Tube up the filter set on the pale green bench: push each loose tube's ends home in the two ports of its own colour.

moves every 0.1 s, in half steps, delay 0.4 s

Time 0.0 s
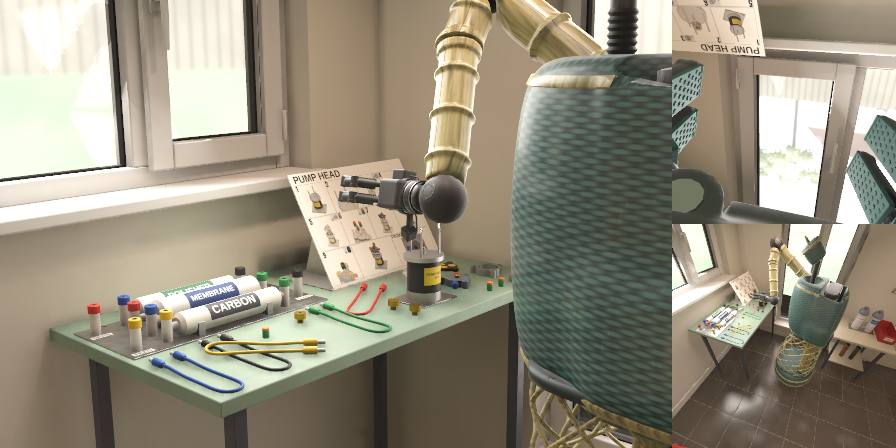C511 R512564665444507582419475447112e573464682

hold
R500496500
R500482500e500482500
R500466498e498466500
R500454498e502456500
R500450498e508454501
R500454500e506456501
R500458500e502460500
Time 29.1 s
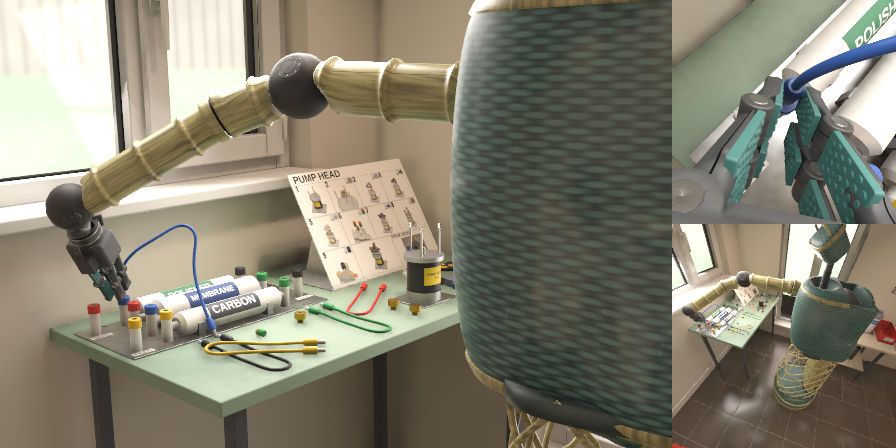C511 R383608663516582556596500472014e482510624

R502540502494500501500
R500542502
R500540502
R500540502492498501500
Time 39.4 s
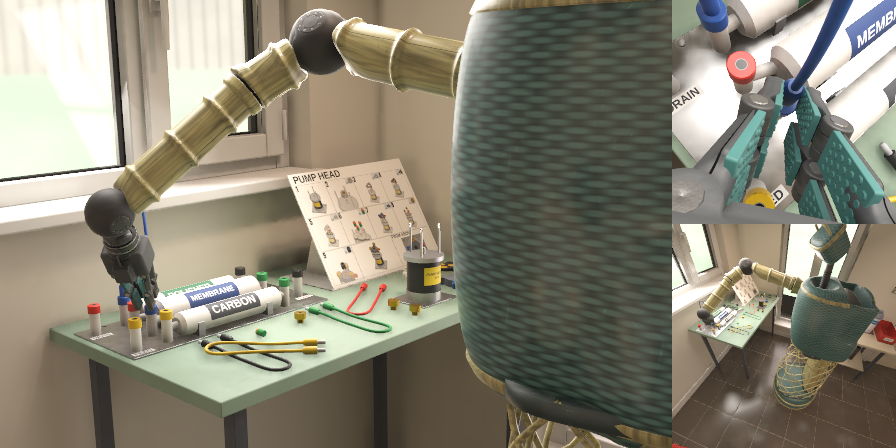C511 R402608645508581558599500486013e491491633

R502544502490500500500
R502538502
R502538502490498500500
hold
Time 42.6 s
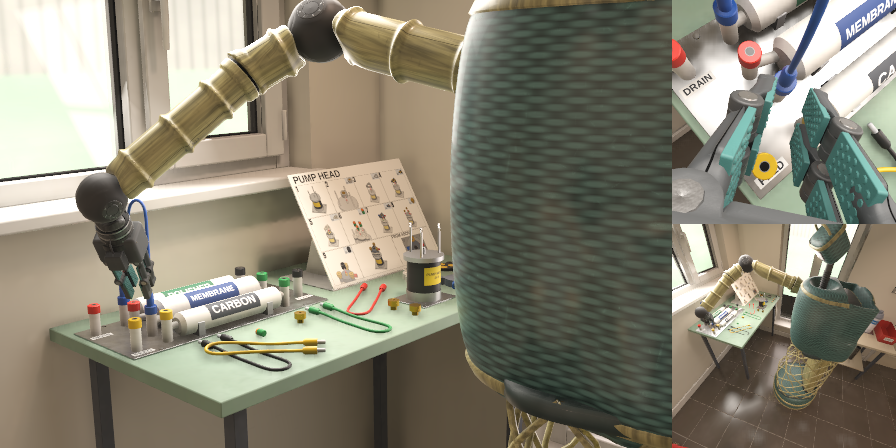C511 R401600638508581558599500486024e491485630

R545432501501508504500
R576462544504522513500
R597488571508538525504
R600498574510552535500
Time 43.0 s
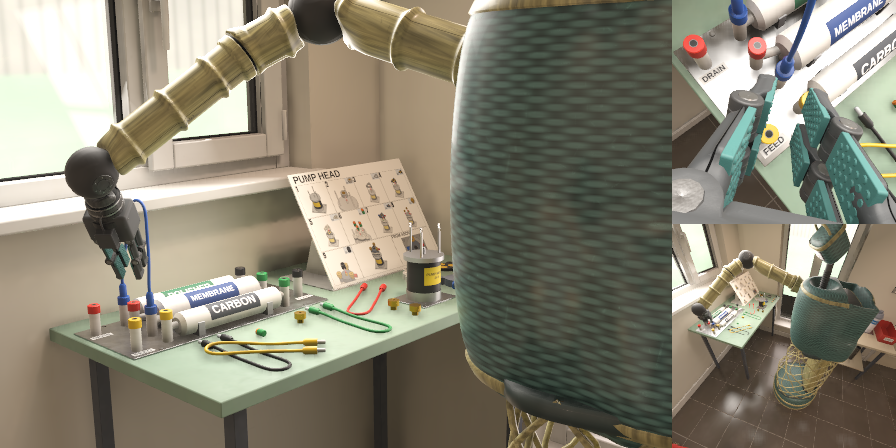C511 R400586628508581558599500487024e492476627

R597502573511562541504
R595506573513564542500
R595508573514564544500
R593510572514564546500
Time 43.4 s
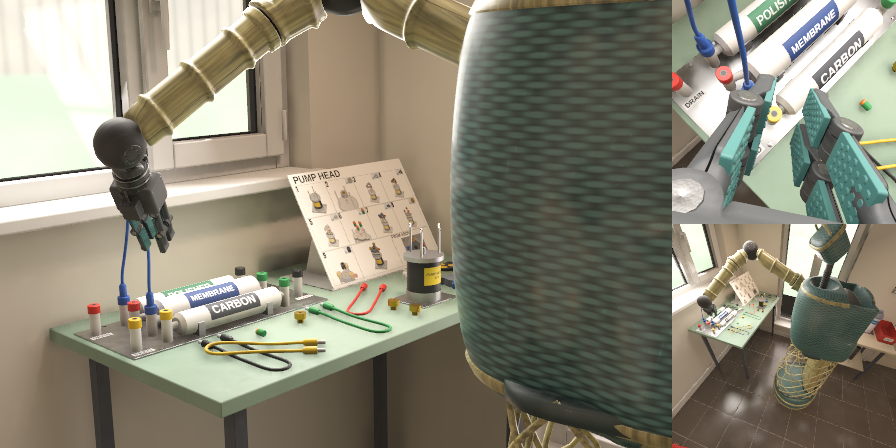C511 R415576635508580559595511472028e504464634

R593512570514562546500
R593514570516562546500
R593514572516562548500
R591518570516560548500
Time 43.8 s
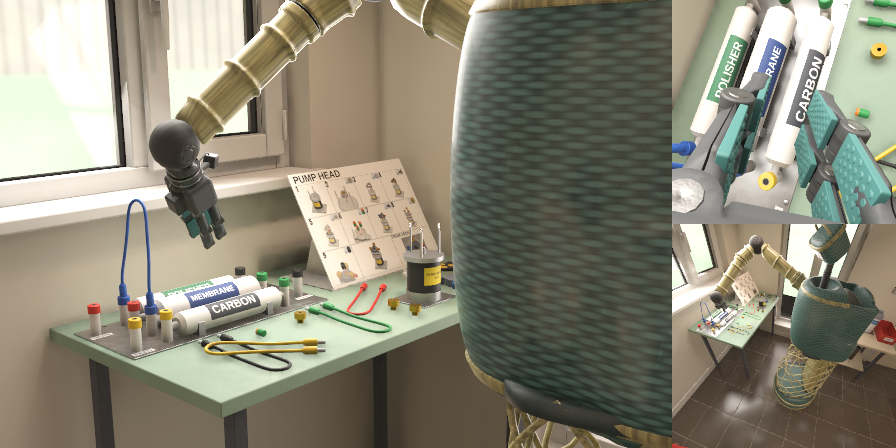C511 R436577650510578562564543436032e518458645

R591518570516558548500
R591520570516558548500e575520550
R591522568517558550500e582528553
R591524570519558552500
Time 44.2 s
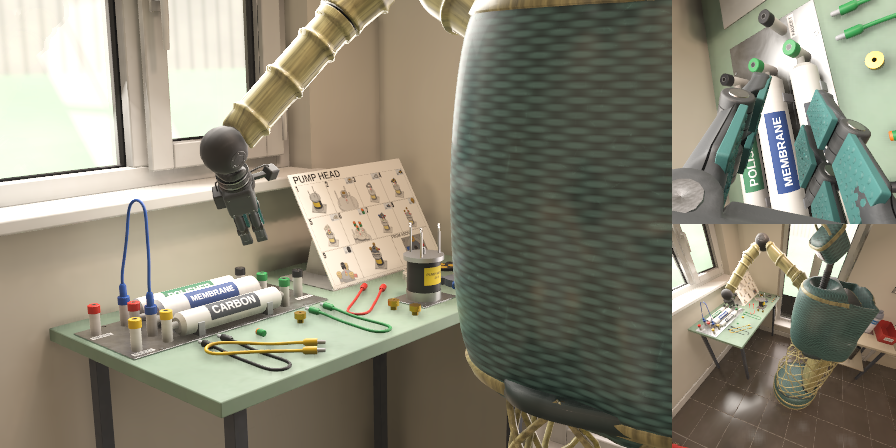C511 R456581666512575565510564424032e533456655

R589526570519558552500
R589530568519556552500
R586532567519556552500
R586536567519556554500
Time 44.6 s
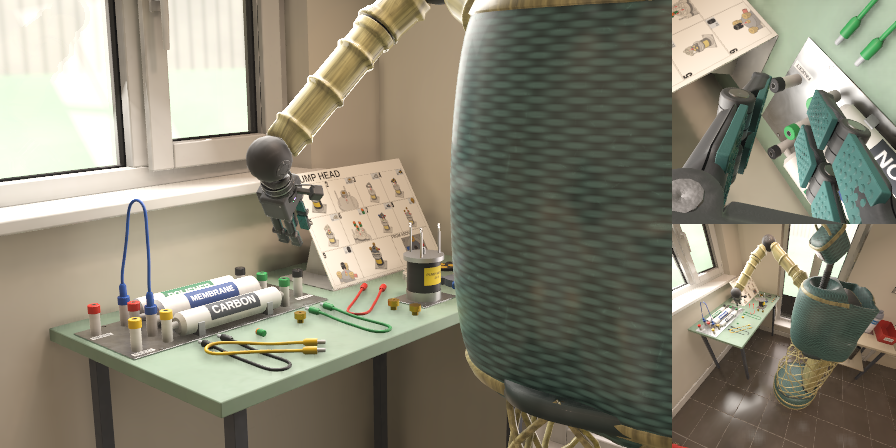C511 R476585681514572568454566440032e550460666

R584542567519554554500
R584548567521550551500
R577556562517542544500
R566568556511530531500
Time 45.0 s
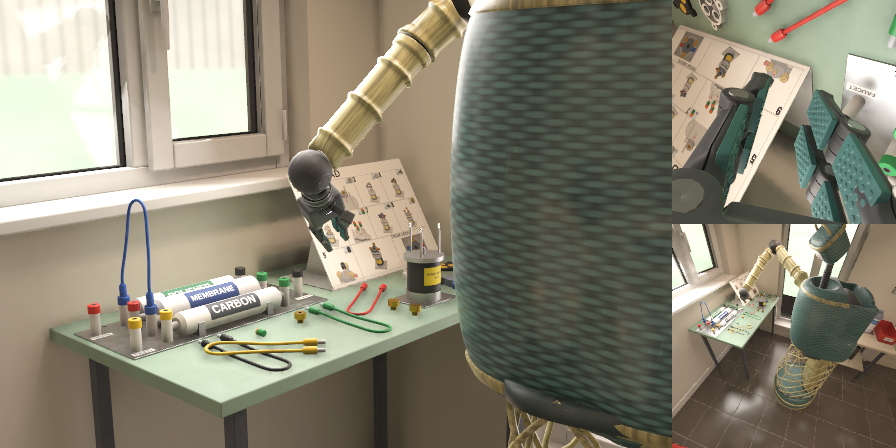C511 R496592697516569571413544477032e570468676

R548566543507518519500
R529552526
R512530510
R504510501
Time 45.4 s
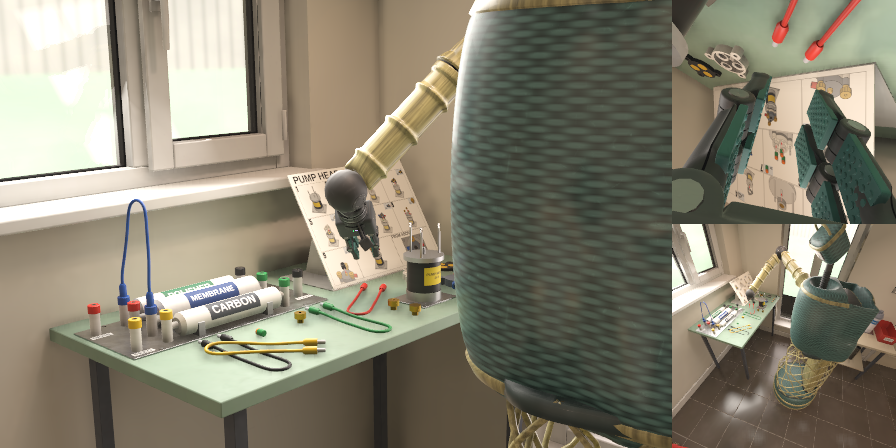C511 R514603711518565574402509516032e589482683

hold
hold
hold
hold
